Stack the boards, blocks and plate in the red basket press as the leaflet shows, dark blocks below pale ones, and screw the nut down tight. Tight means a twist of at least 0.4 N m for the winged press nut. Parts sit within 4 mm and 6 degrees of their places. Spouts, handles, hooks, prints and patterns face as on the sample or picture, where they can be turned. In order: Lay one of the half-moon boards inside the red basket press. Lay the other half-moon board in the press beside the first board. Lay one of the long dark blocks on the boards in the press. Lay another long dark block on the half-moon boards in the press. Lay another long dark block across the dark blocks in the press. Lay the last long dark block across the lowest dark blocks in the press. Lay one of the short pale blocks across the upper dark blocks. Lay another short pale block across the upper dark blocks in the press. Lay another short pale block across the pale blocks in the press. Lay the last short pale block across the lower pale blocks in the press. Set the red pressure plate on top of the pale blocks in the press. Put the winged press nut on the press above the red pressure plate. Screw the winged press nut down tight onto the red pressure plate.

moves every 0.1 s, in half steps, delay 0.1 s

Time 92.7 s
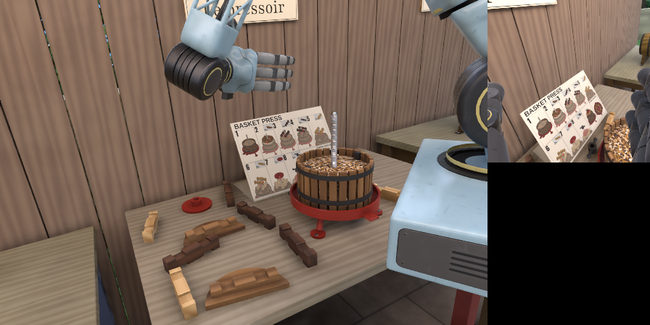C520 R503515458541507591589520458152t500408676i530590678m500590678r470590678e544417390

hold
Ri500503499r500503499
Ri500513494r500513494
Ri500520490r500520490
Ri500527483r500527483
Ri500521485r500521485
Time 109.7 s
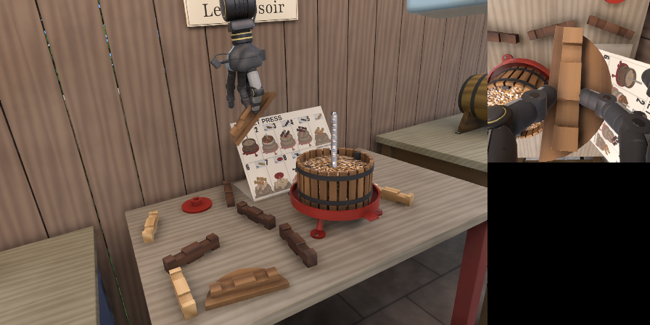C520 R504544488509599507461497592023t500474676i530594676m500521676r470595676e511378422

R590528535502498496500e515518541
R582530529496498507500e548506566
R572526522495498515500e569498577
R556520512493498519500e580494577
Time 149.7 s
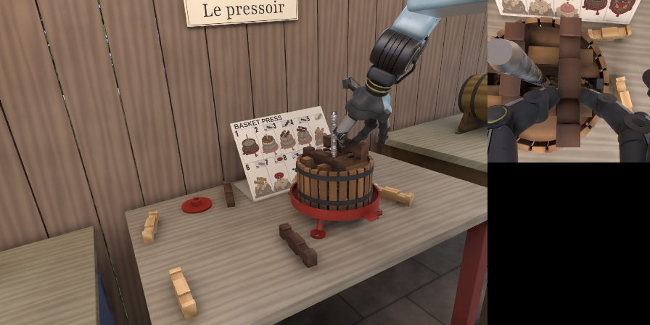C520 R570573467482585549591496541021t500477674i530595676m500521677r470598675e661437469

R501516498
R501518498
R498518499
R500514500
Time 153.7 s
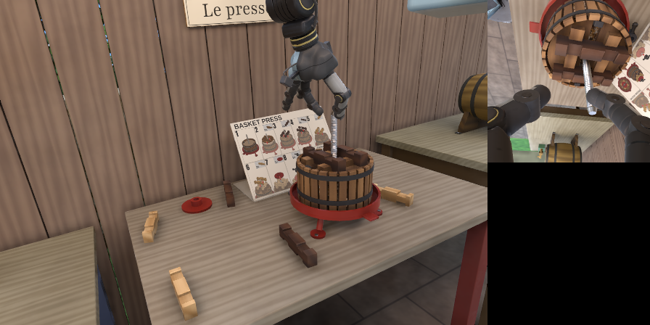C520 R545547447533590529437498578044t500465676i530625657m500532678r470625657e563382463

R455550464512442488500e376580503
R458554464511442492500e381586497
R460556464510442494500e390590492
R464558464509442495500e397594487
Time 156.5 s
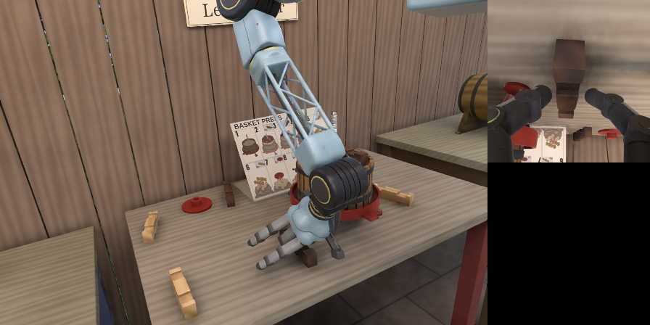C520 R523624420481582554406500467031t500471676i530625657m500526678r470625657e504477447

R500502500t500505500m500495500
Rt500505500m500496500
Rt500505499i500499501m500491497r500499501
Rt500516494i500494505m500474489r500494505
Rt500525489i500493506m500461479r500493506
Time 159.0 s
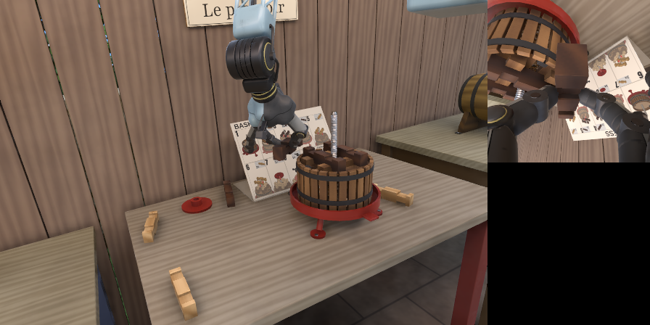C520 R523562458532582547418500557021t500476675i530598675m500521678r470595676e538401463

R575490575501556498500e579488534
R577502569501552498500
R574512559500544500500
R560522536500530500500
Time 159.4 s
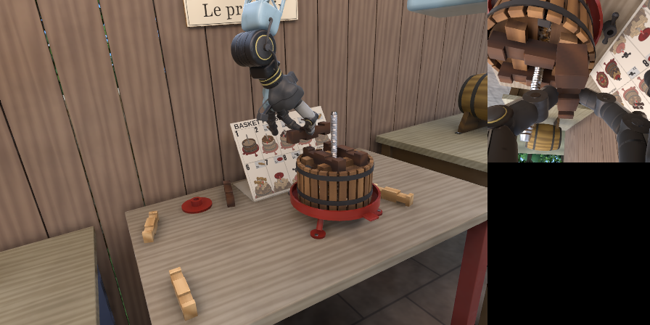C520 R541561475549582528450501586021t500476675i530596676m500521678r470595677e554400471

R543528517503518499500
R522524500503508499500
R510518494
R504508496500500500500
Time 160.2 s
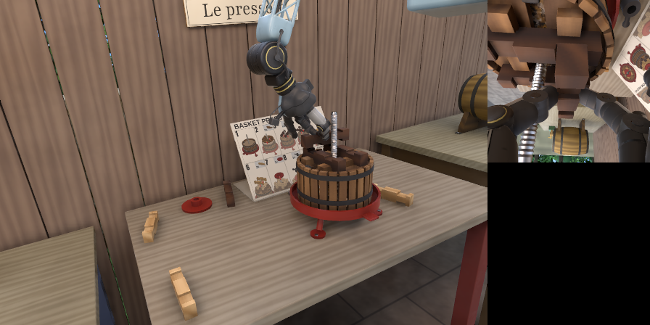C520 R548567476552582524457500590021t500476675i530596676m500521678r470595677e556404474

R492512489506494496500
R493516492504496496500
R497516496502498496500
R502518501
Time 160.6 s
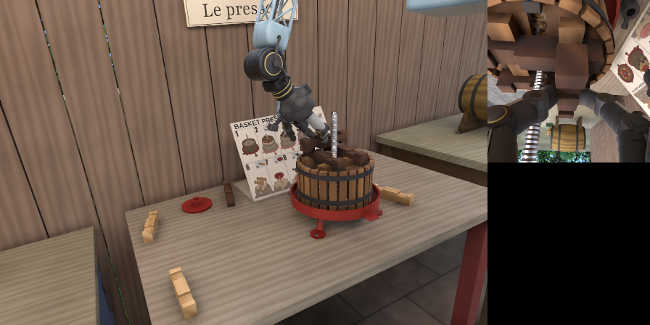C520 R547570475553580528455499589021t500476675i530596676m500521678r470595677e551408473

R500518500
R499516497e501518507
R499514497t500518493m500471488
Rt500506498m500490497
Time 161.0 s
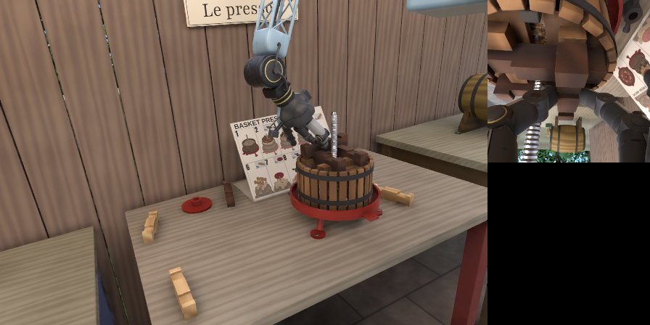C520 R547574475553580528455499589021t500476675i530596676m500521678r470595677e551412474

Rt500499500m500499500
R500500500m500500499
Rm500500499
Rt500499500m500500499
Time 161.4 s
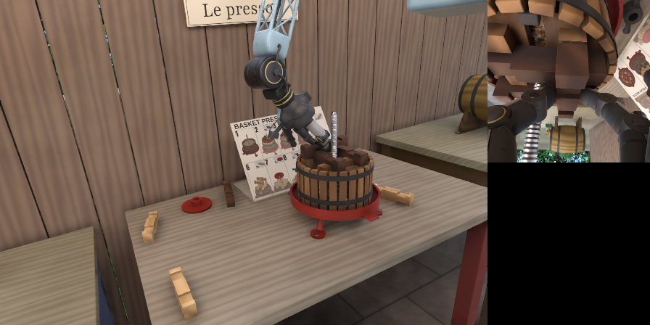C520 R547574475553580528455499589025t500474675i530596676m500523678r470595677e551412474

Rm500501500
R500498500t500494500i500505497m500506500r500505497
R500494500t500493500i500516491m500507500r500517491
Rt500495500i500517490m500505500r500522486
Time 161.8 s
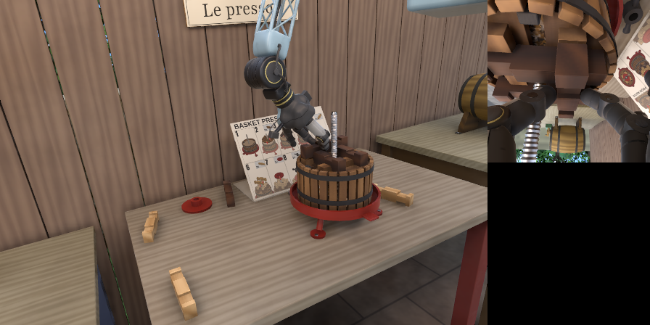C520 R547574475553580528455499589035t500470675i530603673m500528678r470601673e551412474

Rt500498500i500516489r500517489
Ri500512490r500513490
Ri500510492r500509493
R500498500i500507494
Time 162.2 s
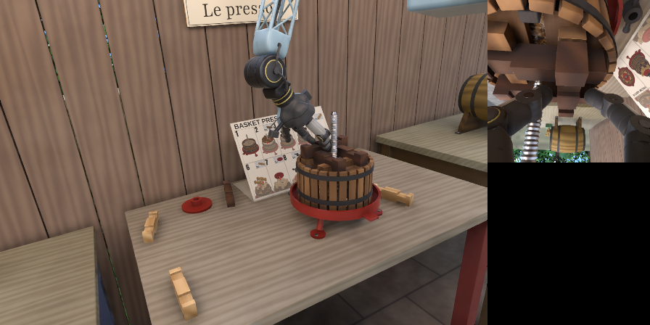C520 R547573475553580528455499589038t500468675i530620660m500530678r470622660e551412474

R496490498i500504497
R492480498r500501499
R483472498
R474468498
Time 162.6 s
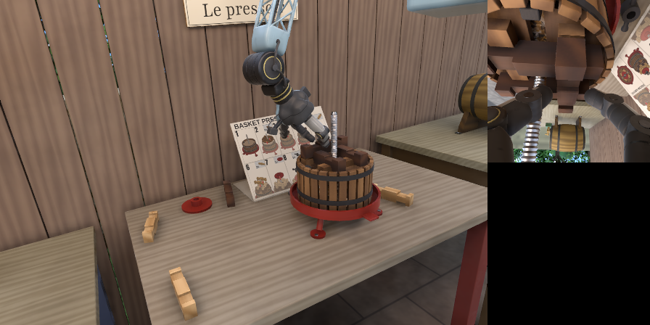C520 R545570475553580528455499589038t500468675i530625657m500530678r470624657e551408473

R473474500
R479484501
R491494500
R497498501
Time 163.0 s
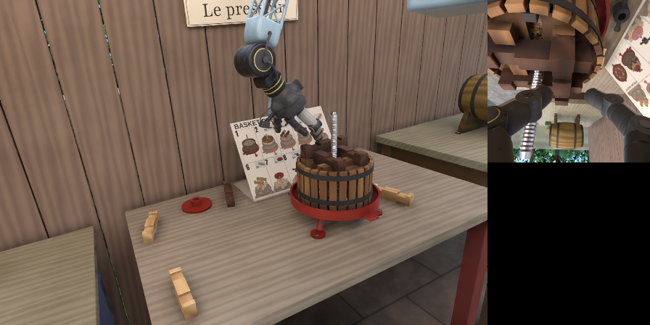C520 R541566475553580528455499589038t500468675i530625657m500530678r470624657e550406471

hold
hold
R501500498t500500501
Rt500487503i500499500m500513503r500499500
Rt500455502i500497501m500542502r500497501
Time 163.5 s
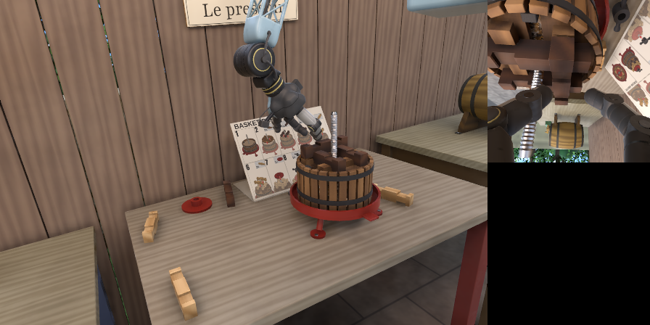C520 R541566474553580528455499589044t500465677i530624658m500533679r470624658e550406471

Rt500431490i500497501m500560495r500496502
Rt500432481i500496502m500569482r500496502
Rt500451478m500541485
Rm500528485
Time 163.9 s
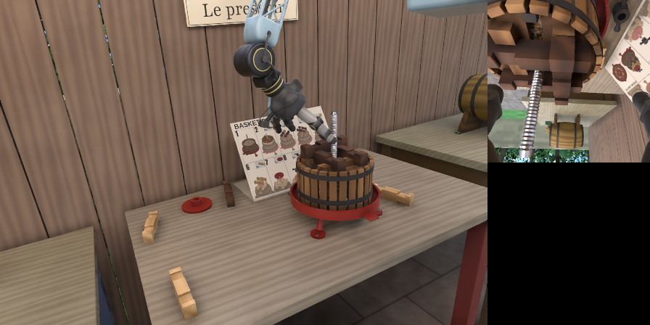C520 R541566474553580528455499589152t500394665i530619660m500606669r470619660e550406471

Rt500487491
hold
hold
R496498500t500500501
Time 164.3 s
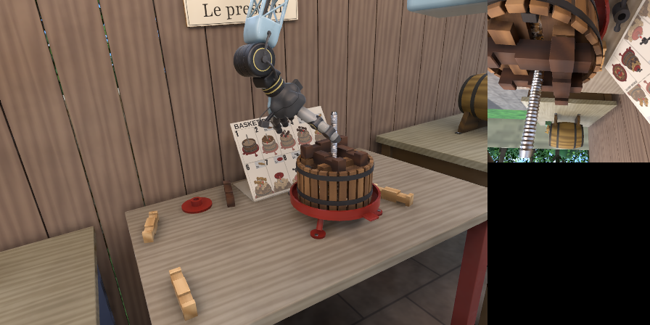C520 R541566474553580528455499589152t500382657i530618660m500618661r470618660e550406471

R475492501t500506506i500496502m500496502r500496502
R449484504t500510508i500492504m500492504r500492504
R422486508501504503500t500512510i500489507m500490507r500490507
R403490510499506506500t500512509i500489507m500489507r500489507
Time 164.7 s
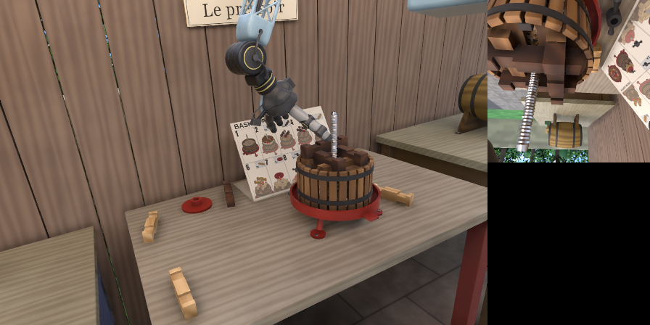C520 R528563476553581527457498590152t500391665i530609666m500610666r470610666e546405470

R395500513496508509500t500506504i500489508m500493505r500489508e478524500
R393510514495510511500t500506504i500495504m500493505r500494504e479536505
R392518516496512512500t500504503i500496503m500495504r500496503e475546505
R394524517496510512500i500496503m500495504r500496503
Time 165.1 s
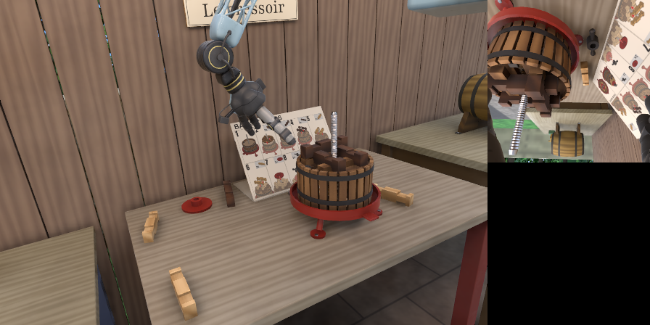C520 R508565478549584521463498593152t500397670i530602671m500602671r470602671e541412470

R397532518496510513500t500508504i500495503m500495502r500495503
R403538521497510516500t500501500i500498501m500498501r500498501
R404546526496510516500
R410552534498510517500
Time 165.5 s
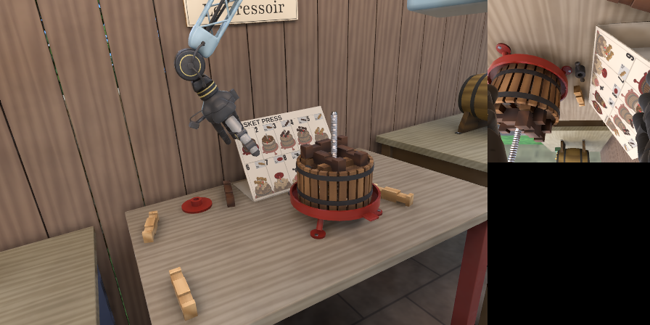C520 R486573482542589514471499596152t500401672i530598673m500599673r470598673e535425471

R420558541497510519500
R432564551497510521500
R450568565497510521500
R465572574498510521500
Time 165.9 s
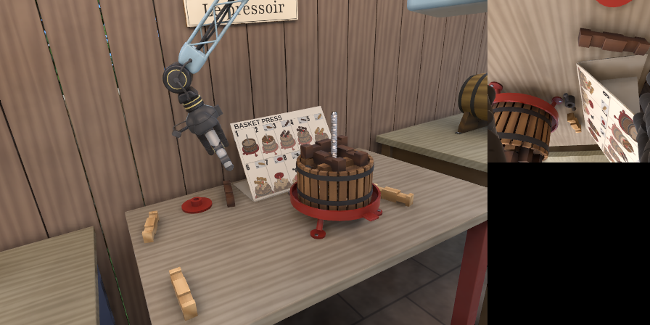C520 R471586493532594508479499598152t500399671i530599673m500599673r470599673e533442473

R480572581500510522500
R495572582500510522500
R506570574500508518500
R512568562501504512500
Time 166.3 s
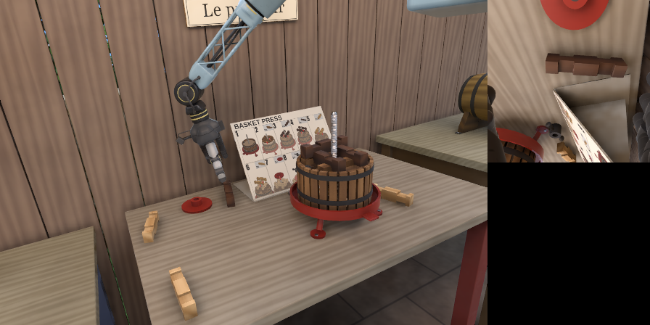C520 R468601509520598504487498599152t500399671i530599673m500599673r470599673e538459476

R509554540
R506536519
R504516506
hold
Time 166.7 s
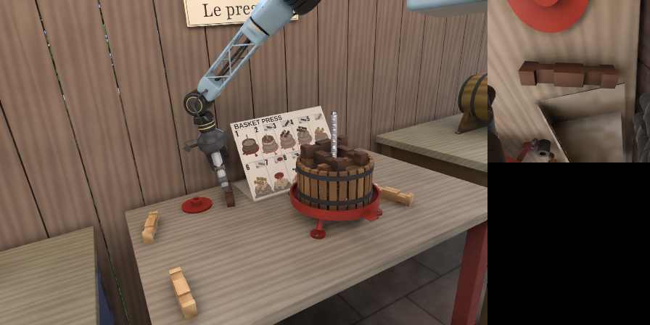C520 R470609515518598504487498599152t500399671i530599673m500599673r470599673e539468475

hold
hold
R505518503
R512536504499502502500
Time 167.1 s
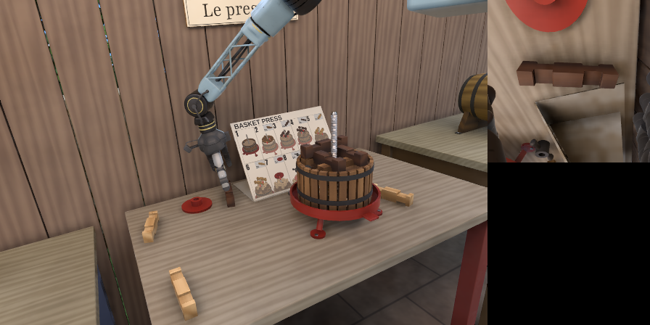C520 R470611515517598505487497599152t500399671i530599673m500599673r470599673e539469475

R513544502
R508542502
R504536502
R503530499m500497501
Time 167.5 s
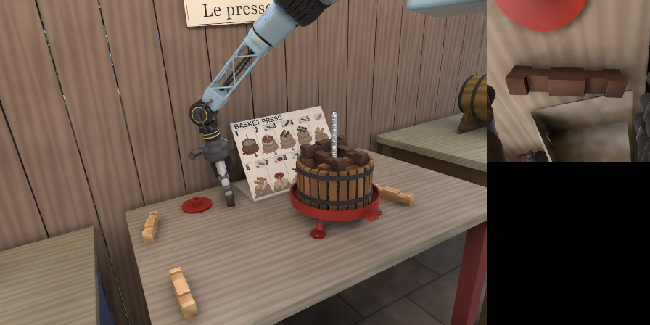C520 R472620516517599504488498599152t500399671i530599673m500599673r470599673e539476474

R502520501t500503503i500496503m500494504r500496503
R503514499t500507505i500492505m500491505r500492505
R500506500t500511504i500489504m500489503r500490504
Rt500510503i500494502m500494501r500494502
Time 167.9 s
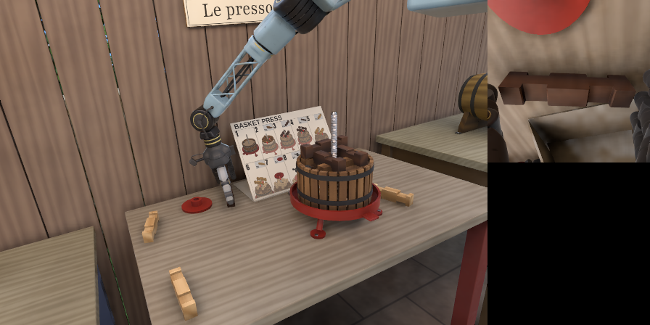C520 R472623516517598504488498599152t500405675i530591677m500590678r470592677e539479473

Rt500504501i500497501m500499500r500497501
Rt500494497m500498501
Rt500505503i500493503m500490504r500493503
Rt500520507i500486504m500484505r500486504
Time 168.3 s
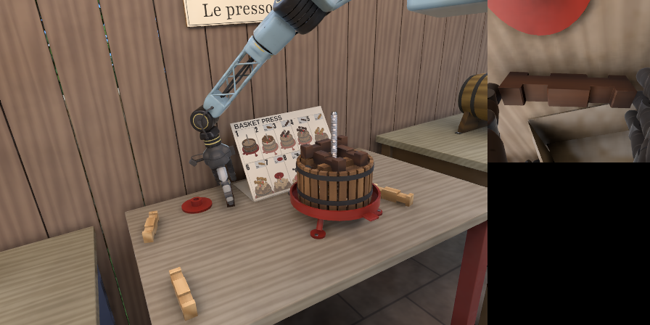C520 R472623516517599504488498599152t500405674i530587679m500588678r470588679e539479473

Rt500530509i500482505m500481505r500483505
Rt500527508i500487503
R500500500t500526507i500490500m500474504r500490500
R501492498t500521506i500495499m500472506r500495499
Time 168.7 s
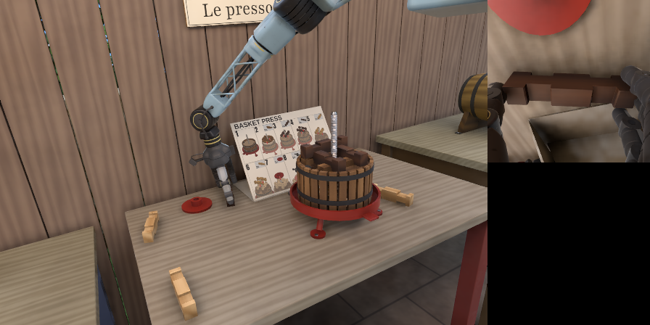C520 R472622515517599504488498599152t500413678i530567683m500592676r470568683e539479473

R501480494t500518506i500499499
R503462481502498501500t500512504i500504499m500477506r500504499e502446514
R503446463500494500500t500506502i500508498m500480505r500507498
R504432442500486500500t500502501i500508498m500482505r500508498
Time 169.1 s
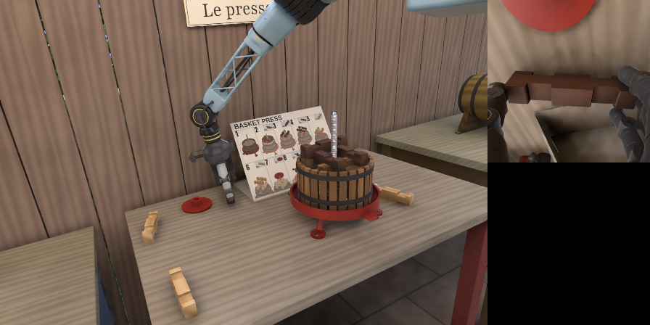C520 R473614510516599505485497599152t500411677i530572681m500590676r470572681e540469476

R508428426500478500500t500501501i500507499m500483505r500507499
R514428418500468500500t500502501i500505499m500486504r500506499
R518432413498460499500i500504499
R521436412496456498500t500508503i500501499m500488503r500500499
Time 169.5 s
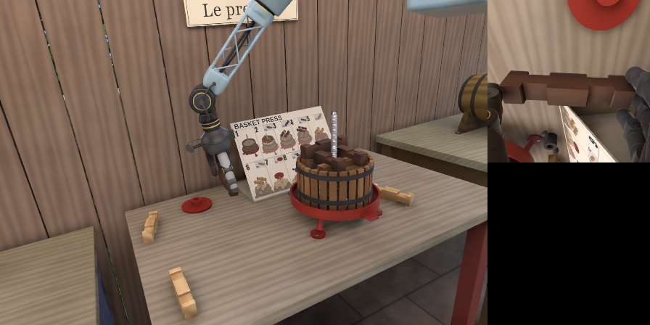C520 R475601495514599510464496593152t500406676i530578680m500587677r470578680e542447478

R523438413498456499500t500510504i500499500m500487504r500499500
R530438412499456497500t500511504i500497500m500486503r500498500
R536438413499456497500t500509503i500498500
R543440418496456498500t500508503
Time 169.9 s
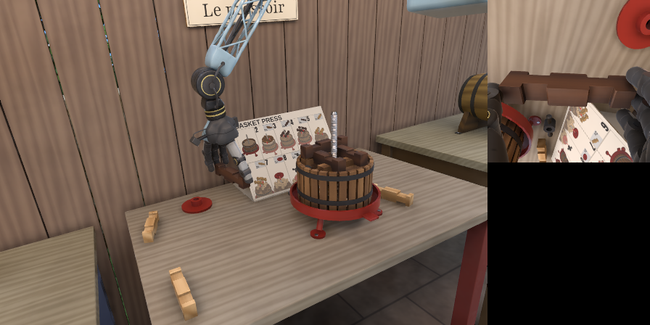C520 R481587476511598514435496576152t500408676i530576680m500587676r470577680e544428476

R551442425496456498500t500505503i500502500m500487504r500501500
R560442429498456499500t500504502i500503499m500489503r500503499
R569444433498456499500t500504502i500504499m500491503
R577448440498456499500m500493502r500503499e538432490
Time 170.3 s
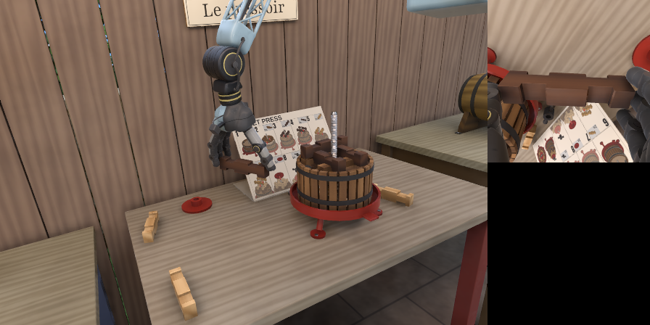C520 R493575461505598517414496551152t500406675i530578679m500586677r470579679e549411473

R583452449499456497500e544438493
R590458458499458497500e552440494
R596462465498458499500e557444493
R602468474498456499500e565450494
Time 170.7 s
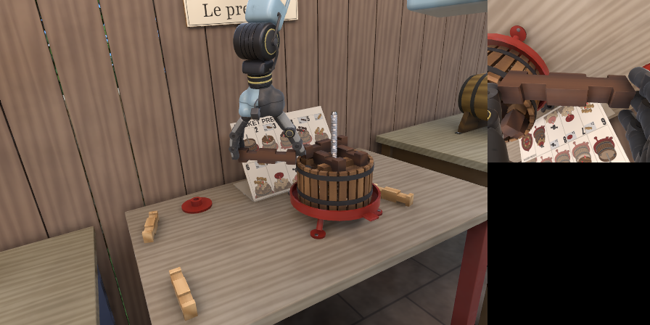C520 R515565451499598518401496516152t500405675i530580679m500586677r470580679e560398472

R605472485498456499500t500506502m500491502e573456496
R606482492498456499500e580464500
R606488501498456499500e585472500
R607494508498458499500t500505502e589478500
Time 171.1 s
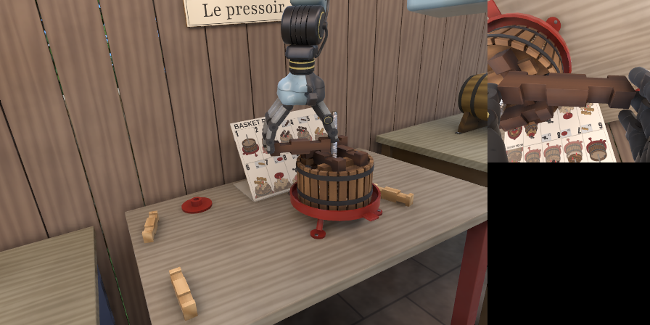C520 R537561450493598516402496482152t500406675i530580679m500586676r470580679e578390472

R606500516500460500500t500504502m500492503e591484500
R600506523501468498500t500503502i500501500m500493502r500501500e587494500
R588512526501478498500m500494502
R568518525500486500500t500505502
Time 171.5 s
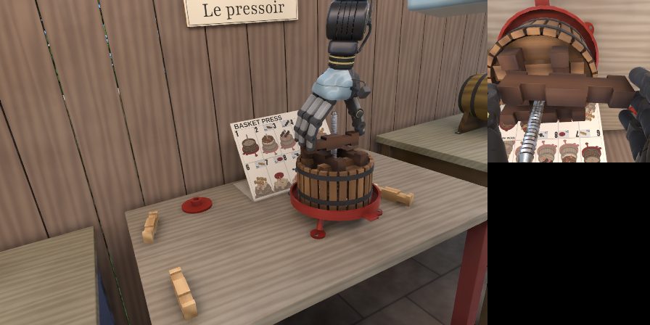C520 R556563454490598515408497462152t500405675i530581679m500586677r470581679e597388472

R547520523498492499500t500508503i500499500m500493502r500499500
R524518519t500509504i500498501m500492503r500498501
R507512512501500498500m500490503r500497501
R500506504t500507503r500498500
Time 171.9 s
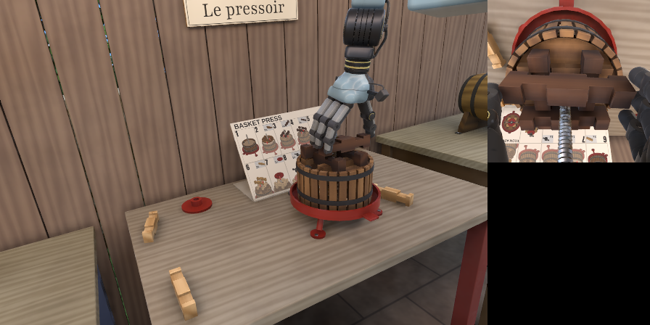C520 R563567458490598514409497458152t500407676i530579679m500587677r470580679e602391473

Rt500508503i500498500m500488503r500498500
Ri500498500m500487503
hold
R500500500t500506502i500501500m500488503r500501500
R497504505504498497500t500504502
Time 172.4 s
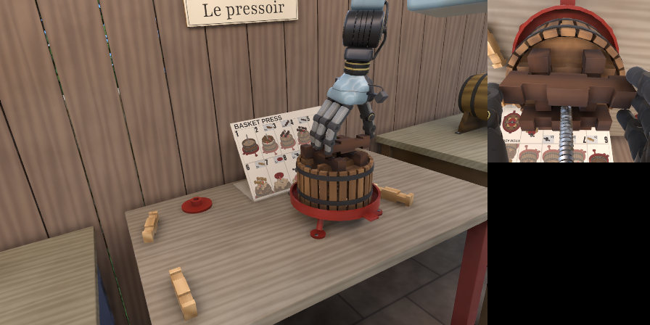C520 R563567458490598515409497458152t500407676i530577679m500587676r470578679e602391473

R495508511505496494500i500502499m500490503r500502500
R496512507t500504502m500491503
R499514502e502520510
R502516501i500501500e512524512
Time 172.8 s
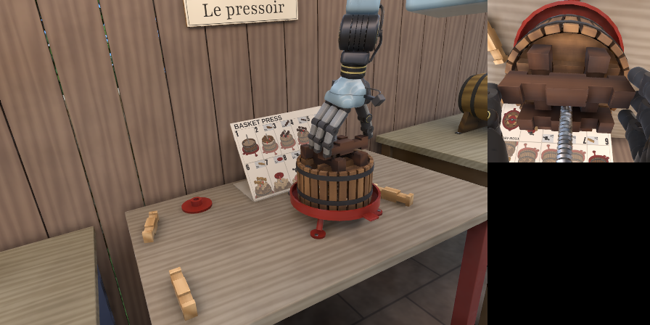C520 R562570460493598517410501457152t500406675i530579679m500586677r470580679e598394475

R502516501t500506502e506522510
R500514500m500490503e503518508
R501512498t500504502i500499500m500492502r500499500e501514507
R500506500t500501501m500498501r500499500e500508504
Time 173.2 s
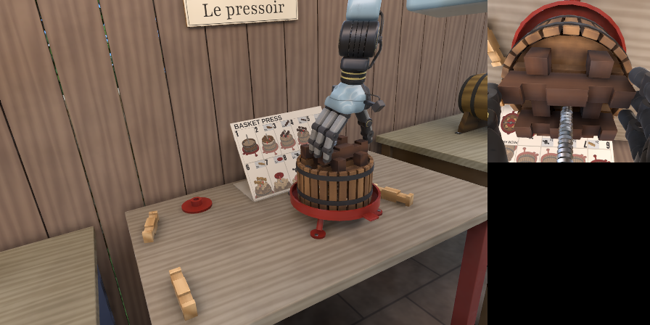C520 R562573460493598517410501457152t500406675i530579679m500586677r470580679e599397477

R500502500t500499500i500501500m500501500r500501500e500504500
hold
Rt500499499i500502500m500501500r500502500
Ri500502500m500501500r500502500
Rt500497498i500503500m500503500r500504500
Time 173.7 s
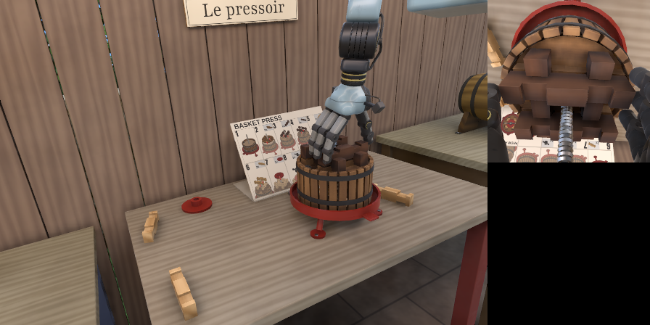C520 R562573460493598517410501457152t500404674i530581679m500589676r470582679e599398477

Rt500494496i500509499m500507499r500509498
Ri500512497m500507498r500511497
Rt500497498i500510497m500504499r500509497
Rt500500501m500501500
